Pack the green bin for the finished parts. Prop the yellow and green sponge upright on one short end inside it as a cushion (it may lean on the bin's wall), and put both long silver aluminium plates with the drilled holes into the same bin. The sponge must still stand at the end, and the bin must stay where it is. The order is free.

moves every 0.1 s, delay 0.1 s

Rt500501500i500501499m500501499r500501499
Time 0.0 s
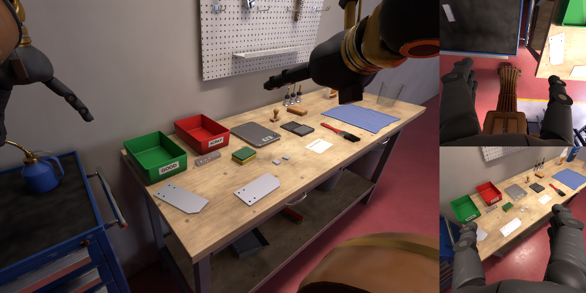C531 R542526353497550587600497505126t500425645i523574647m500574647r477574647e624516281 L411547352500600500580500560126t500576645i523426647m500426647r477426647e431517274

Rt500496497i500513493m500513493r500513493
Rt500509503i500513494m500513494r500513494
Rt500523507i500510495m500510495r500510495
Ri500505498m500505498r500505498
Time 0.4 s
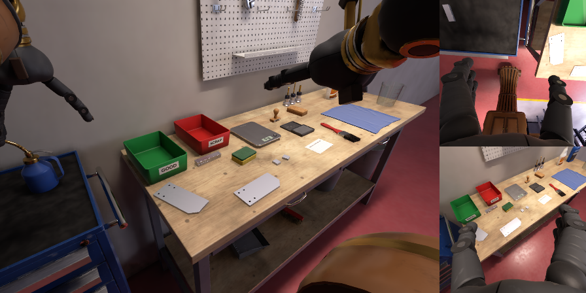C531 R542526353497550587600497505126t500427646i523585641m500585641r477585641e624516281 L411547352500600500580500560126t500576645i523426647m500426647r477426647e431517274

Rt500520505
Rt500512502
Rt500507501
Rt500504500
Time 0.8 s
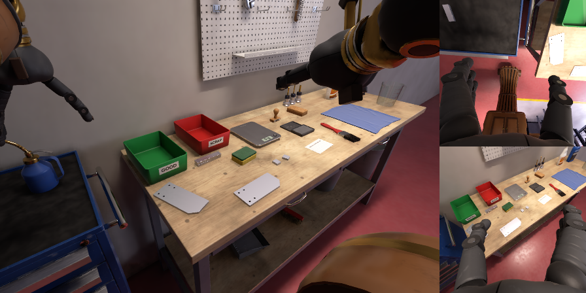C531 R542526353497550587600497505120t500450652i523588640m500588640r477588640e624516281 L411547353500600500580500560126t500576645i523426647m500426647r477426647e431517274

Rt500503500
Rt500503500
Rt500503500
Rt500503500
Rt500503500
R495503504497501504500t500503500
R488508512491503510500
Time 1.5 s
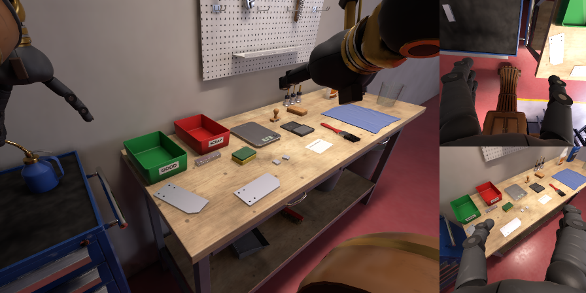C531 R542526353497550587600497505114t500456652i523588640m500588640r477588640e624516281 L411547353500600500580500560126t500576645i523426647m500426647r477426647e431517274

R480514519486506516500t500503500
R473519524483508520500t500503499
R468521527482510522500
R466523528481511523500t500503499
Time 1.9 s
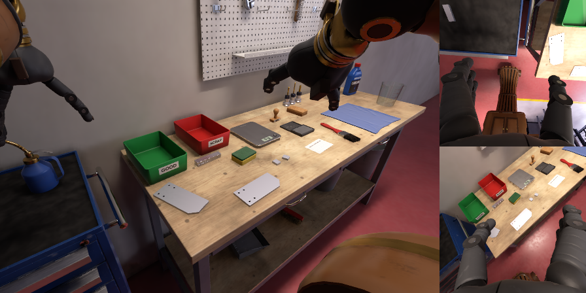C531 R534532361491564576598518496111t500459652i523588640m500588640r477588640e617504282 L411547353500600500580500560126t500576645i523426647m500426647r477426647e431518275

R466524527481512523500t500504499
R465524527482513523500t500504499
R465524527482514523500t500505499
R464525527482514523500t500505499 L500499499
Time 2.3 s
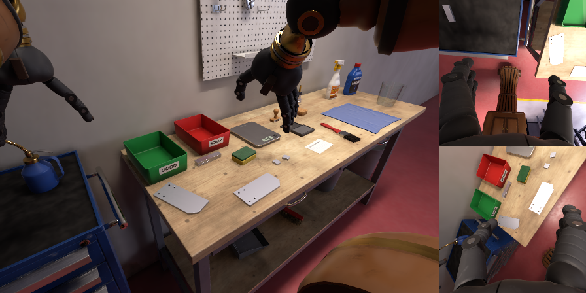C531 R519543372480579558584545469107t500463651i523588640m500588640r477588640e601490290 L411547353500600500580500560126t500576645i523426647m500426647r477426647e431518275

R465526526482514523500t500505499
R466527526482514523500t500505498
R468527525483514523500t500505498
R470527524484515523500t500505498
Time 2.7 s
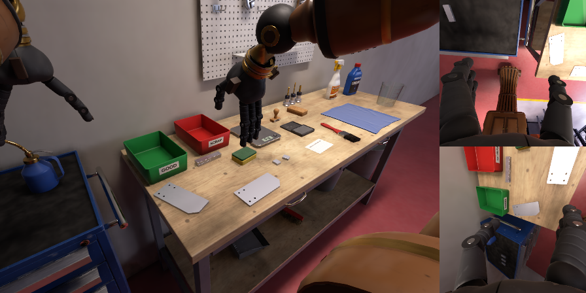C531 R503554384464583542556555439102t500468649i523588640m500588640r477588640e587487304 L411546353500600500580500560126t500576645i523426647m500426647r477426647e431518274

R472527522484515523500t500505498
R474528520485516524500t500505498
R478530519488517525500t500505498
R483531517490518524500t500505497
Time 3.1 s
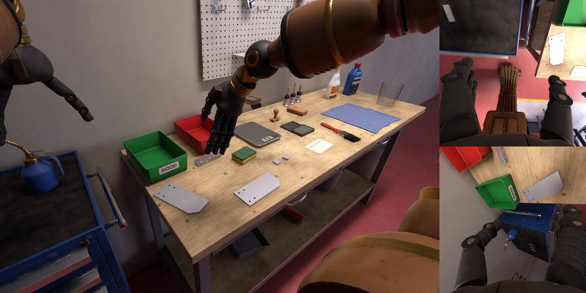C531 R490567393445577533521551416096t500474647i523588640m500588640r477588640e579491317 L411546353500600500580500560126t500576645i523426647m500426647r477426647e431517274

R489529513492519522500
R494527509495520520500
R497526506496520518500
R501525504497520516500
